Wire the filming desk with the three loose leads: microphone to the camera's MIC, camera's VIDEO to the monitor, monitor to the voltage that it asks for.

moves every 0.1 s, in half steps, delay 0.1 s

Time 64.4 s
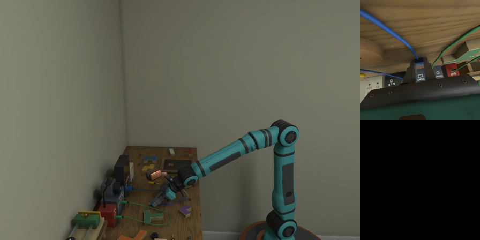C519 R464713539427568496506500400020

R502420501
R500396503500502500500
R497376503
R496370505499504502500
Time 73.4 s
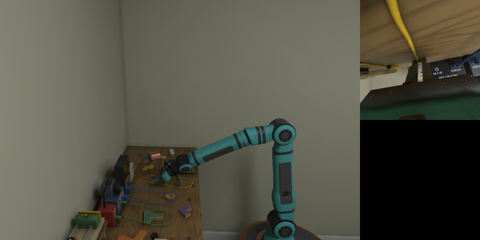C519 R457713589421560512485500401011

hold
R500488500
R498470499
R485450493502496501500
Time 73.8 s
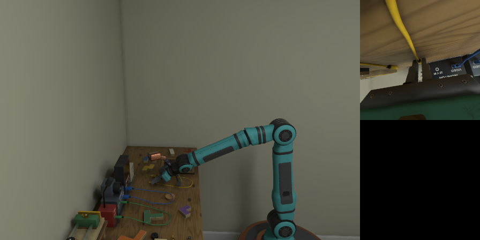C519 R457713589421560512485500401010

R462436480502492501500
R435440468500488500500
R417452458500486500500
R419466460499486502500
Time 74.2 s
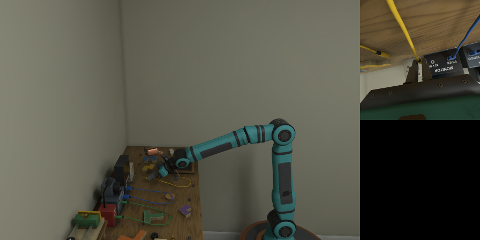C519 R451703586421560510488500401010

R436478467500488503500
R460484479499490502500
R482488490
hold
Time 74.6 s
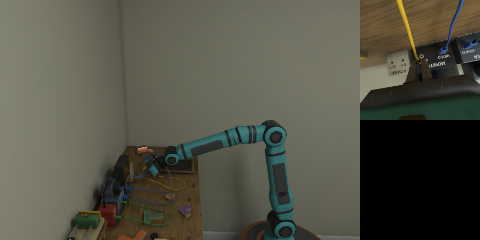C519 R439699580420560503496500400010

hold
hold
R494516500
R489532501
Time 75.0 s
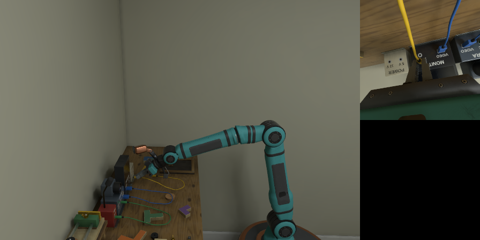C519 R438699579420560502497500400010

R480540502
R477530502
R479514500
R480506502
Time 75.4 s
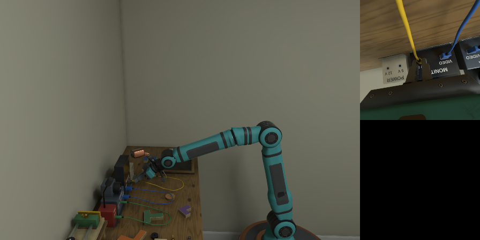C519 R434705580420560502497500400010

R482498500
R483496501
R480498502500500503500
R479502500500500506500
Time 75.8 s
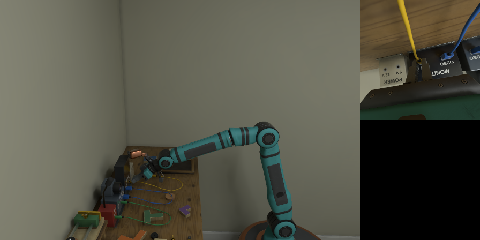C519 R432706580421561502497500400010

hold
R484502500
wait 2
R493500499
R497498500500500500500
R502498501
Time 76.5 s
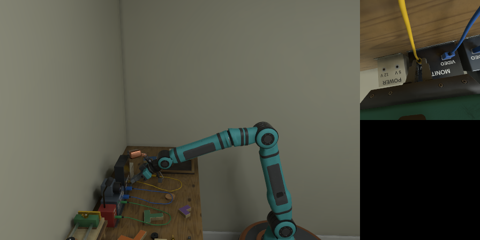C519 R430706580420560502497500400010

R504496501500500497500
hold
hold
hold
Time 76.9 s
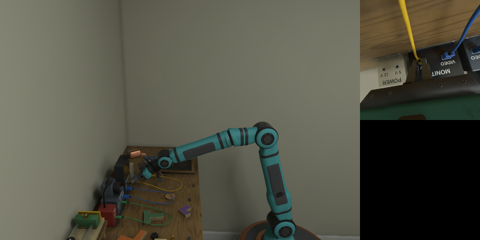C519 R430706580421561502497500400010

R504498501500500500513
hold
R503496500
R501496498
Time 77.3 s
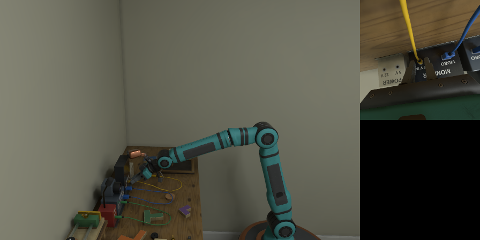C519 R431706580421561502497500400023

R504494498
R514484499
R529468503
R550452516
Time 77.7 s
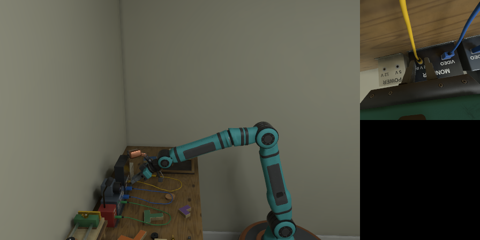C519 R431705580421561502497500400023

R566446533500502500500
R578452556502504501500
R584466571502506501500
R587486582500506500500
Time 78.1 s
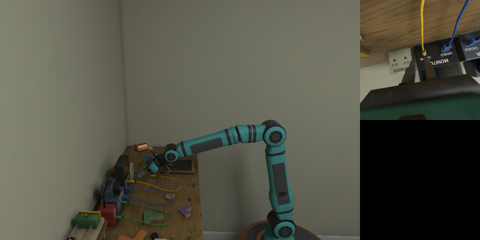C519 R441697584421561503496500400023

R587504582500506500500
R582524580500508500500
R575536572
R558538555500506500500
